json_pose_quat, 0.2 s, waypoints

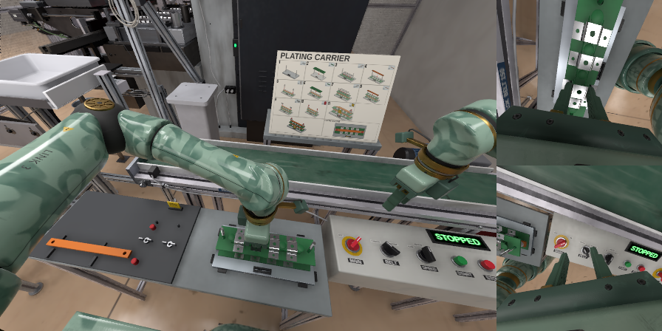R 446 -302 994, 0 0 -100, 54 -84 0, 41. L 342 21 912, 0 0 -100, -100 0 0, 29. Base. Head 9 46. Camera 147 13 1373, 69 11 -72, 16 -99 0
{"right": {"position": [0.446, -0.302, 0.994], "rotation": [0.002, -0.960, -0.280, 0.001], "gripper": 0.041}, "left": {"position": [0.342, 0.021, 0.912], "rotation": [0.001, 0.708, -0.706, -0.001], "gripper": 0.029}, "base": [0.000, 0.000, 0.000], "head": [0.162, 0.801]}

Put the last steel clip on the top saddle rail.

{"left": {"position": [0.342, 0.022, 0.895], "rotation": [0.001, 0.706, -0.708, -0.001], "gripper": 0.000}}
